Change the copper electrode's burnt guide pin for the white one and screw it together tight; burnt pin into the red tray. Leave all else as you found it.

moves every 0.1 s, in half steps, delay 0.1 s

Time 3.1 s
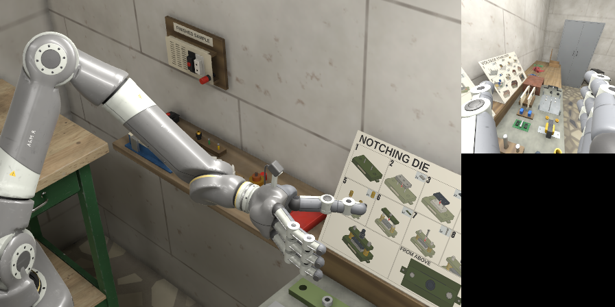C536 R536741521585507448448494415153t500408676i530590678m500590678r470590678e405671574

hold
B505500500
B518500500
B530500500
B532500500
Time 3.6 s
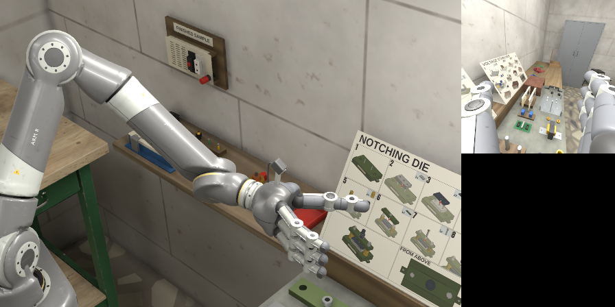C536 R540741524585507448448494415153t500408676i530590678m500590678r470590678e408671576

B522500500
hold
hold
hold
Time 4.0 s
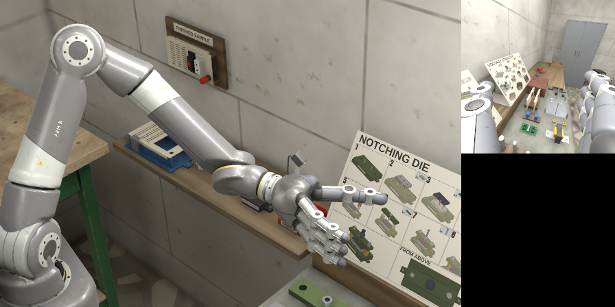C536 R546741528585507448448494415153t500408676i530590678m500590678r470590678e416671581

hold
hold
hold
hold
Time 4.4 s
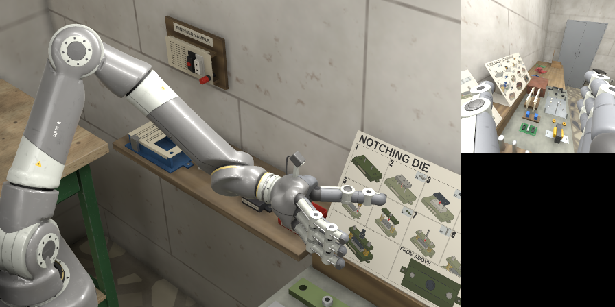C536 R547741528585507448448494415153t500408676i530590678m500590678r470590678e416671581

hold
hold
Ri500505498r500505498
Ri500516492r500516492
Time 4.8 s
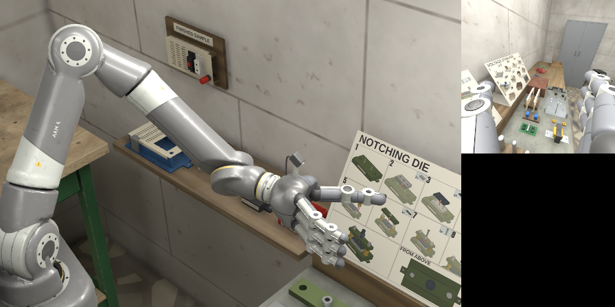C536 R547741528585507448448494415153t500408676i530591678m500590678r470591678e416671581

Ri500517491r500517491
Ri500526483r500526483
Ri500519487r500519487
Ri500515489r500515489
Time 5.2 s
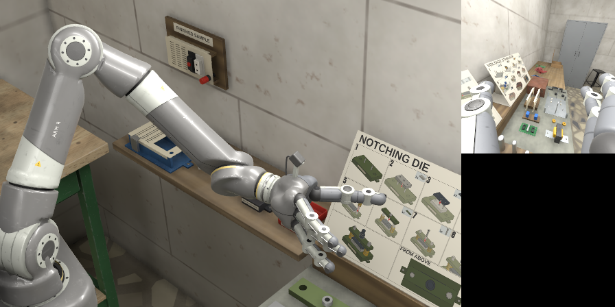C536 R547741528585507448448494415153t500407676i530618662m500590678r470618662e416671581

hold
hold
R491496517520502492500t500504500m500497500
R481492535543504483500t500512500m500489500
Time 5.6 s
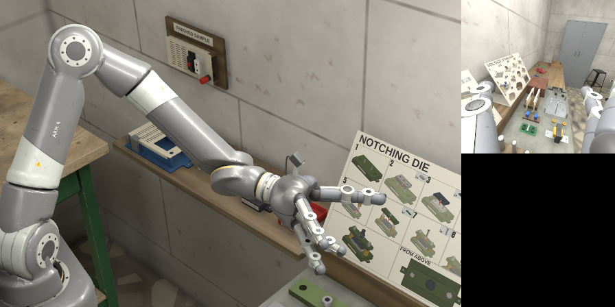C536 R546741530585508448448500415153t500408676i530625657m500589678r470625657e415670580

R473490552561506477500t500511500m500488500
R470490563577508472500t500510499m500490499
R468492568584510471500t500508499m500490499
R468494568584514474500t500507500m500489500
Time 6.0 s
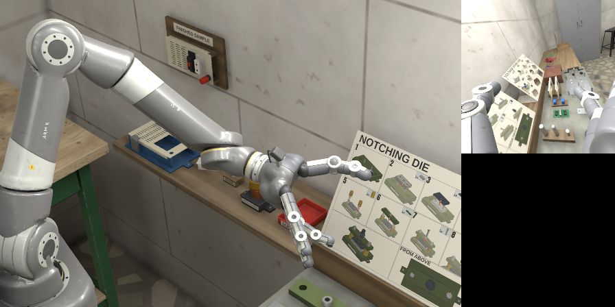C536 R539739543585519450449554433129t500422676i530625657m500574678r470625657e407661569

R470494566584516477500t500506500m500488500
R472496566584518480500t500507500m500488500
R475498563581522482500t500507500m500488500
R475500563582526484500t500508499m500488500
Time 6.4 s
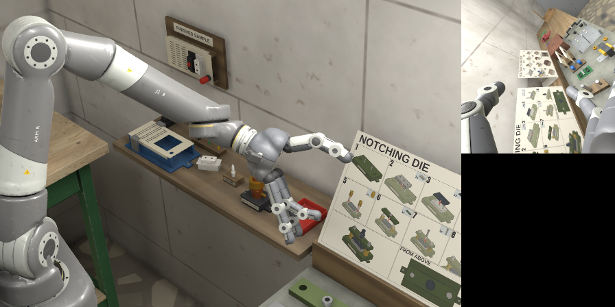C536 R534739556583533454455587480109t500429676i530625657m500561678r470625657e403657561

R475504563581528485500t500508499m500488500
R475504561578530488500t500509500m500488500
R477504559578534491500t500509500m500488500
R478506558576538492500t500510500m500489500
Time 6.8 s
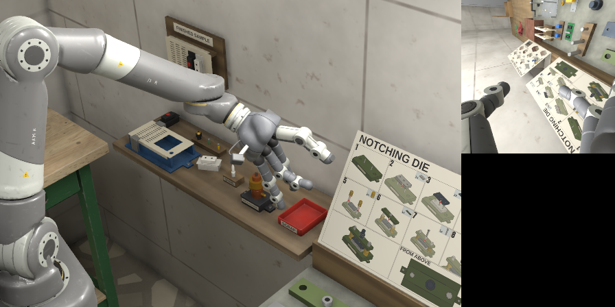C536 R528740570578550462468584544086t500438676i530625657m500546678r470625657e400655556

R478508558575540494500t500510500m500495500
R480508559574542495500t500510500m500496500
R480510556572546496500t500512500
R480512556572548499500t500512500
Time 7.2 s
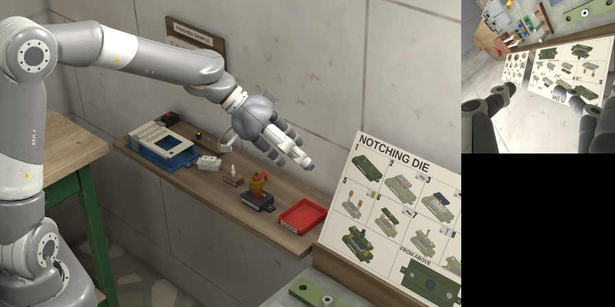C536 R523742585569567473499538592065t500451676i530625657m500538678r470625657e400655554

R481514558569550502500t500502500m500495499
R481514558568554503500t500510498i500497502m500481495r500497502
R481516555565558503500t500501500i500500499m500499500r500499500
R481516555562560506500t500512498i500497502m500491498r500497502
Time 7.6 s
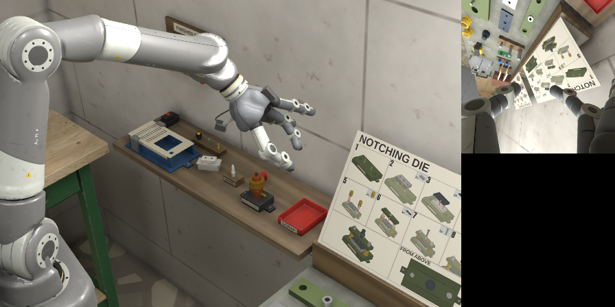C536 R519745596561578483534494594046t500458675i530623659m500527676r470623659e401655556

R482518556562560509500t500501501i500502498m500510503r500502498
R484520555561562510500m500508502
R483522554558566510500
R484520555555570513500m500504500
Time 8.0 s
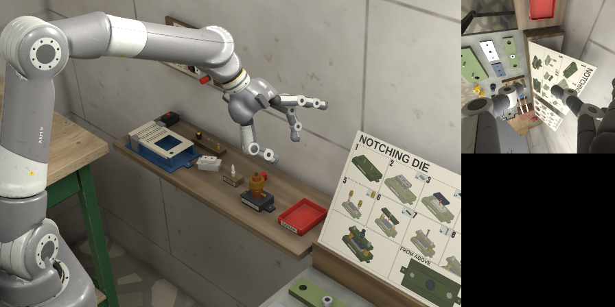C536 R515750609550586494573461556051t500461676i530624657m500535678r470624657e403657559

R482522556554570515500
R484526555551572515500r500501500
R484526555548574517500
R484528555546576519500e505518537
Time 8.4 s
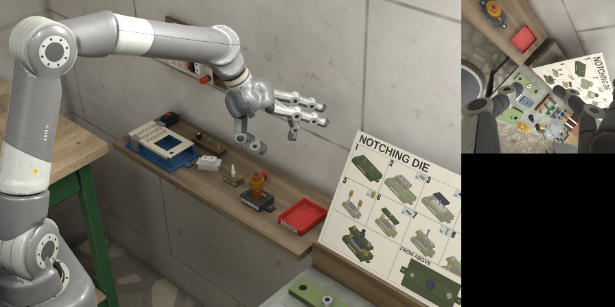C536 R510756623539592506591463483054t500461676i530624657m500537678r470626656e406660567

R484530555544578519500
R484530555541580519500
R487530555535582519500
R487534555531584520500
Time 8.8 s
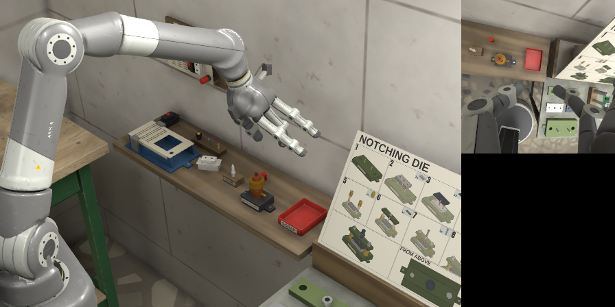C536 R507763635531594513564489424054t500460676i530624657m500537678r470625657e407665576

R485536556527584521500
R487536552520584523500
R488536551515586521500
R490538552513586521500
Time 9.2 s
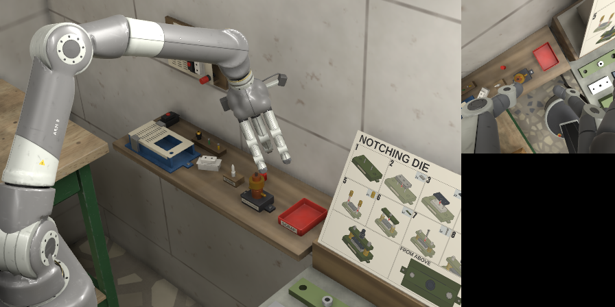C536 R504771647523597510504509401054t500460676i530624657m500537678r470625657e408675591

R490540549511584523500
R491540545510584521500
R491542542507586518500
R491546542504588518500
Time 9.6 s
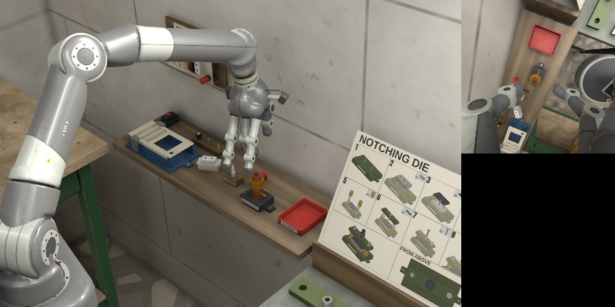C536 R501780658512599505440511421054t500460676i530624657m500537678r470625657e411690604

R493550541503588517500
R495550532501584516500
R497538520501564510500
R498526510500544506500
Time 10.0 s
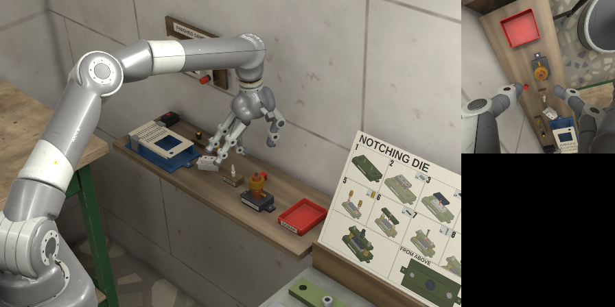C536 R500790665503600501405503469054t500460676i530624657m500537678r470625657e416705611

R499520504500534503500e503532517
R501522504500532503500e491550525
R500524506500532503500e484572535
R499530507499522501500e483568528
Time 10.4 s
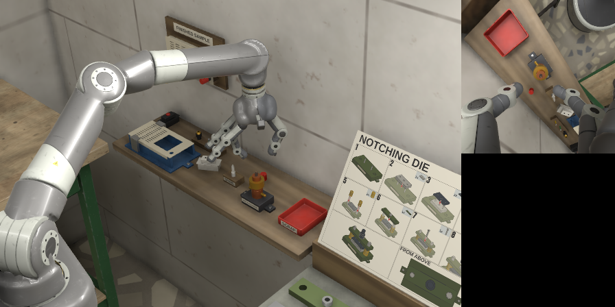C536 R500795666500600500400500495054t500460676i530624657m500537678r470625657e415717617

R499538504500510500500e488552520
R501528499e494532511
R500512497e496518507
R499502499
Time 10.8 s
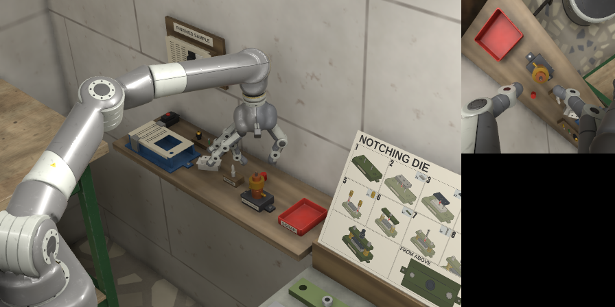C536 R500800667500600500400500500054t500460676i530624657m500537678r470625657e413725619

R499502499500500500500
R501500499
hold
hold
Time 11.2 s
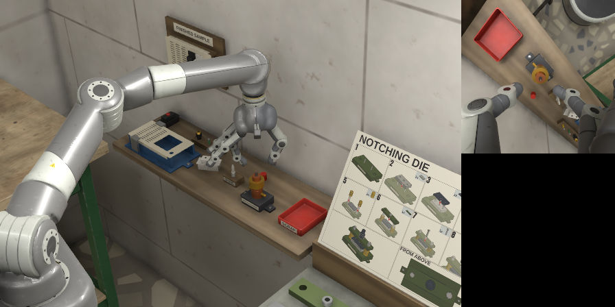C536 R500801667500600500400500500054t500460676i530624657m500537678r470625657e413725620

hold
R497522497
R494546494
R493558496
R494554497t500505500m500496500
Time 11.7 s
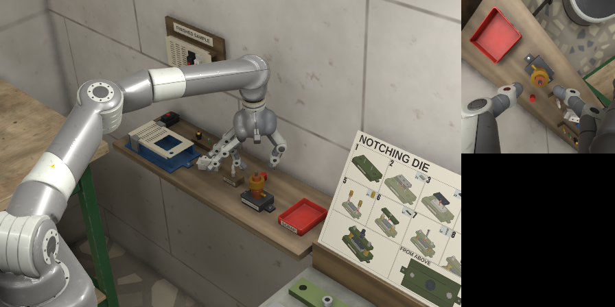C536 R499807666500600500400500500054t500460676i530624657m500537678r470625657e412728621

R497548497t500512500m500488500
R499540499t500513500m500488500
R500524500t500504500m500497500
R500508500t500508497i500499502m500488496r500498501
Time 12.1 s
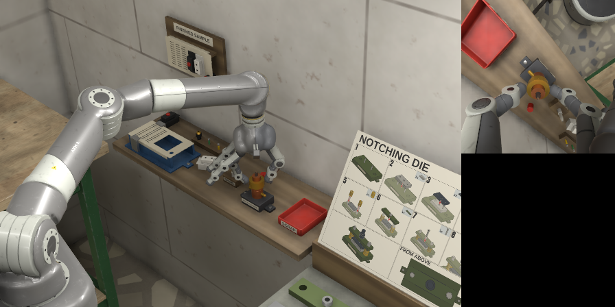C536 R498817666500600500400500500037t500469677i530624657m500529678r470625657e411732622

Rt500518493i500496503m500471489r500495504
Rt500529488i500493506m500457479r500492507
Rt500528488i500492506r500493505
Rt500530488i500492506m500456479r500494504
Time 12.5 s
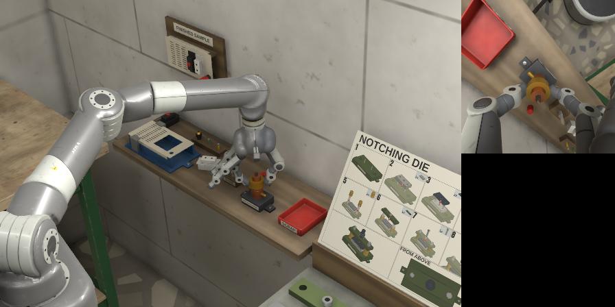C536 R498818666500600500400500500034t500471675i530620660m500528677r470617664e411733622

Ri500492506r500495504
Ri500492505r500492505
R500496500i500492505r500492505
Ri500492505r500495503
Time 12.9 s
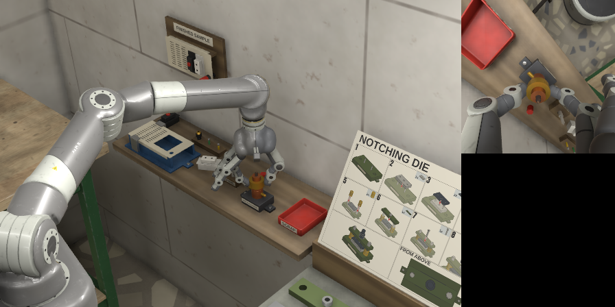C536 R498818666500600500400500500034t500471675i530609668m500528677r470607670e412733621

Ri500492505r500495503
Ri500492504
Ri500491504
hold
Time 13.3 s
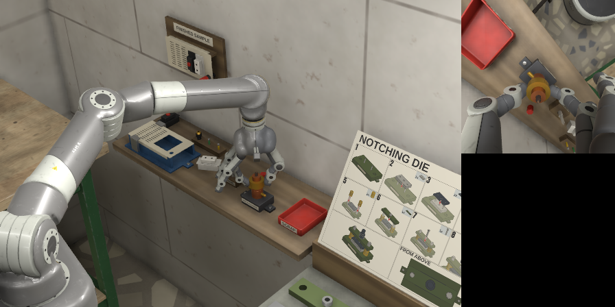C536 R498818666500600500400500500034t500471675i530601673m500528677r470602673e412733621

R500494500500494500500
R500494500500486500500
R500496500501470499500
R500496500501450499500
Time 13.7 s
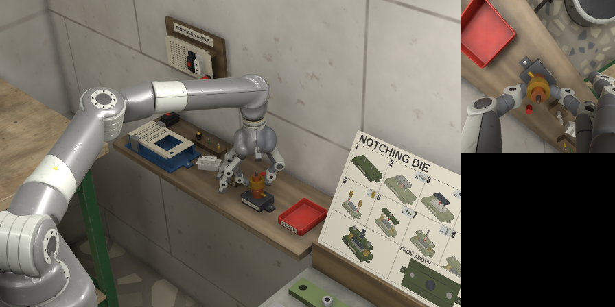C536 R498818666499600500400499493034t500471675i530595676m500528677r470601674e412731621

R500496500499428499500
R500496500499408499500e503480494
R500494500501398499500
R500496500501396499500
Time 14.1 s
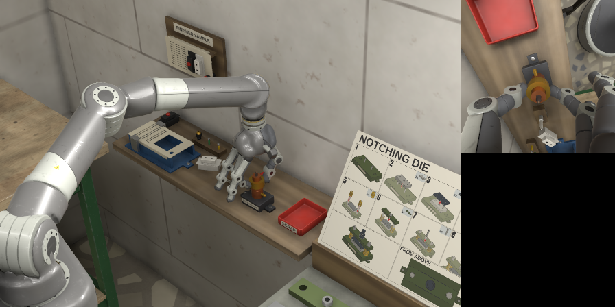C536 R498818666500600499416499446033t500471675i530595676m500528677r470601674e413728620

R499494499500394500500
R499494499500394500500
R500496500501396499500t500525491i500499501m500463484r500499500
R500494500503396500500t500519494m500471489
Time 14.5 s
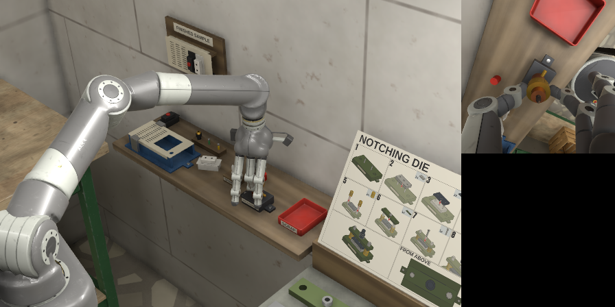C536 R498818666500600499490499401034t500471675i530595676m500528677r470601674e417720617

R500496500501396501500t500516495m500475491r500498500e517478486
R500496500500396500500t500514496m500478493r500497501
R500496500501394499500t500512496m500481494r500496502
R500496500501396501500t500511497m500483495r500496502
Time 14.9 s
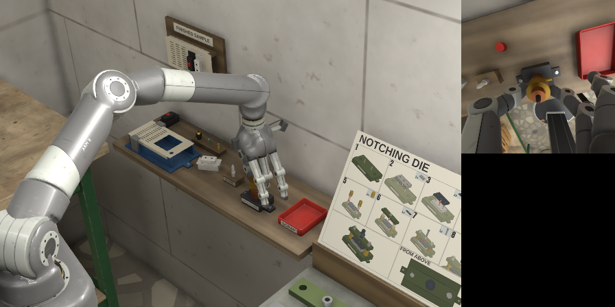C536 R498817666500600499565499424035t500470676i530594676m500528678r470598675e421715614

R501496499501396501500t500510497m500485495
R501496499500396500500t500509497m500486496
R500496500500396500500m500487496e517486486
R500498500500396500500
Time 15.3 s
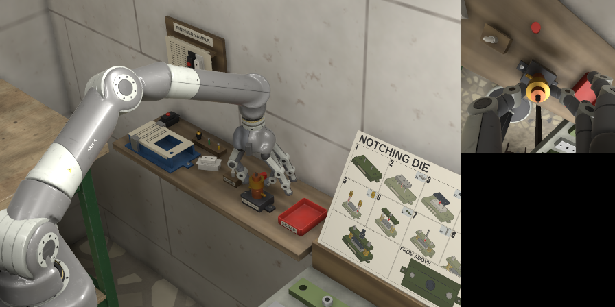C536 R498817666500600500600500493035t500470676i530594677m500528678r470595676e425711610

R500498500500396500500
R500496500501396501500
R500496500499396501500
R500496500500396500500t500510497m500486496
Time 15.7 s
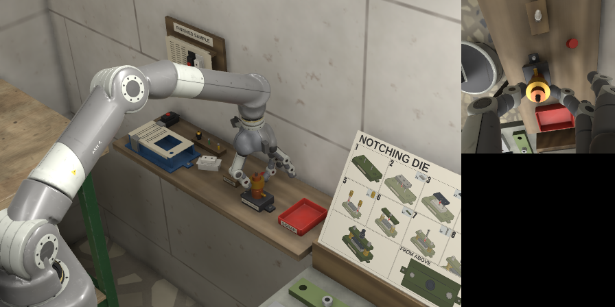C536 R498817666500600500574500567035t500469676i530594677m500528678r470595676e430708606

R500496500500396500500
R500496500500394500500t500511497m500485496
R500498500500396500500e517496486
R500498500499396501500
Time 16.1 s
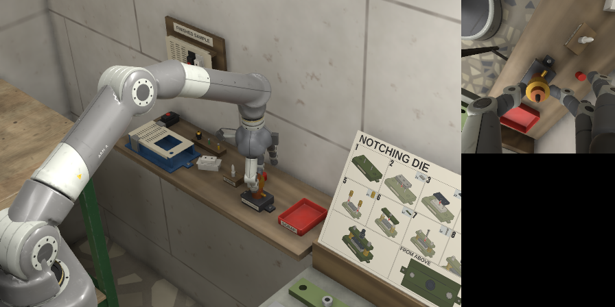C536 R498817666500600500503500600035t500469676i530594677m500528678r470595676e434706602

R500496500499396501500t500510497m500486496
R501498499500396500500m500487496
R500498500500396500500t500509497m500488496
R500496500500396500500t500509498
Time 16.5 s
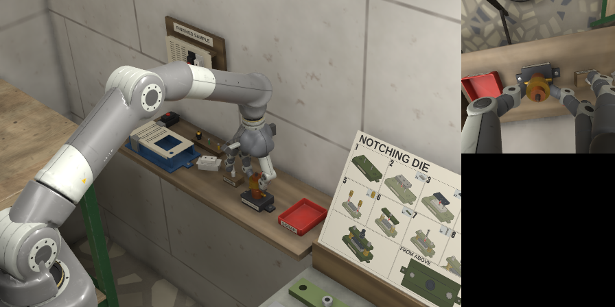C536 R498817666500600500430500571036t500469676i530594677m500528678r470595676e439706598

R500498500500396500500
R500498500500396500500
R500498500500408500500t500505499m500493498
R500498500500428500500t500499500m500499500
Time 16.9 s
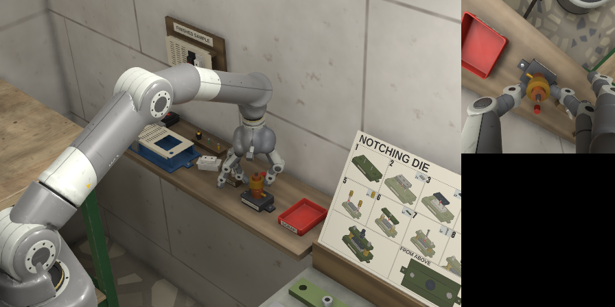C536 R498817666500600500400500510036t500470676i530594677m500529678r470595676e443706595

R499498499500456500500t500498500m500501500
R499498499500488500500t500497500m500502500e496498504
R499500499500518500500t500496500m500503500
R500500500500542500500t500494500i500509496m500505500r500509496
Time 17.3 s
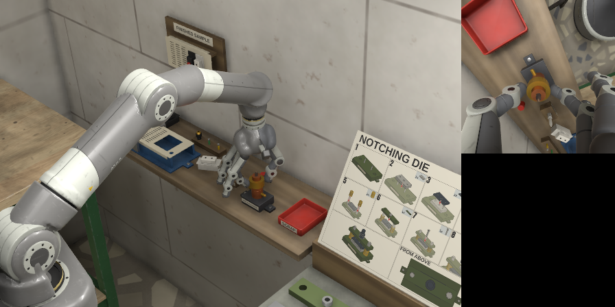C536 R498817666500600500403500477041t500467676i530594677m500531678r470595676e444706594

R501500499500564500500t500496500i500519490r500517491
R499500499500588500500i500523486r500522486
R497500500500602500500i500518487r500518487
R499500501500606500500i500512491r500513490
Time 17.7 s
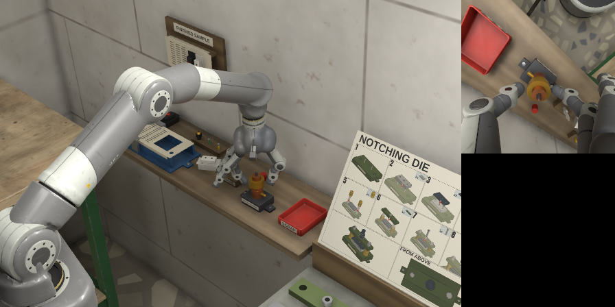C536 R498817666500600500402500522049t500463676i530611668m500536678r470610668e442706596

R500500500500606500500i500507494r500508494
R500502497499604501500i500504496
R500500497500604500500i500502498r500501499
R500500500500606500500e473504521
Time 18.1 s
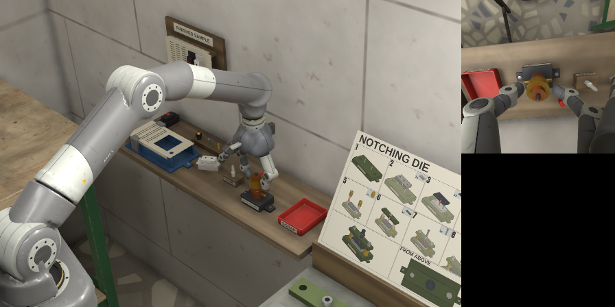C536 R498817666500600500449500586050t500463676i530623658m500536678r470624658e438706599

R500498500500606500500r500502498
R500500500500604500500
R500500500500604500500
R499500499500606500500
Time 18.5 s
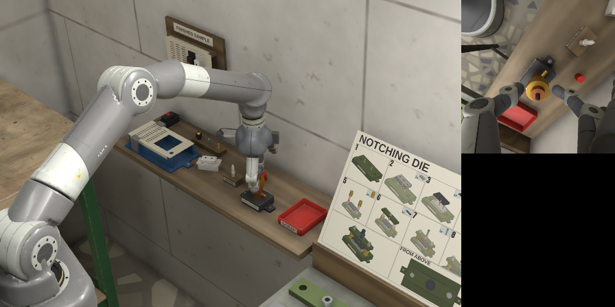C536 R498817666500600500537500593050t500463676i530624657m500536678r470622659e431708605

R500500500500604500500
R500500500500604500500
R500500500500606500500
R499500499500606500500e476516521
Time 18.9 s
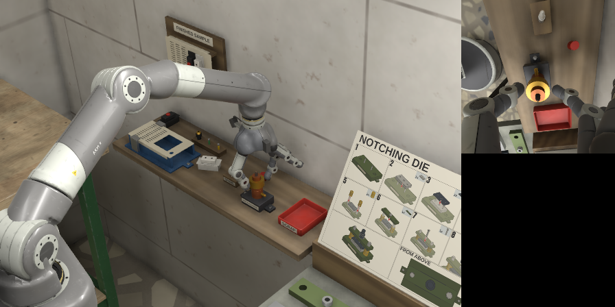C536 R498817666500600500593500538050t500463676i530624657m500536678r470622659e427710608

R500500500500604500500
R500500500500604500500
R501500499500606500500
R501500499500606500500
